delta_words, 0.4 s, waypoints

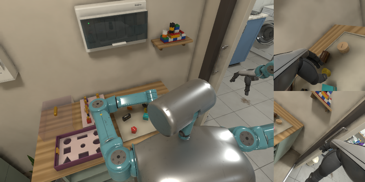R 556 571 662, 0 100 0, -19 0 98, 96, tips 15 -12 123, 21 106 124, 4 106 125. L 37 771 706, 0 100 0, 36 0 -93, 29, tips 16 -25 124, 23 -69 125, 6 -68 125. Base. Camera 826, -2 66 75, 100 3 0

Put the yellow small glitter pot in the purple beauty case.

R right 0 L left 1 down 24 near 1 tipaway 0 open 8t499504500i500496500m500496500 B500500500
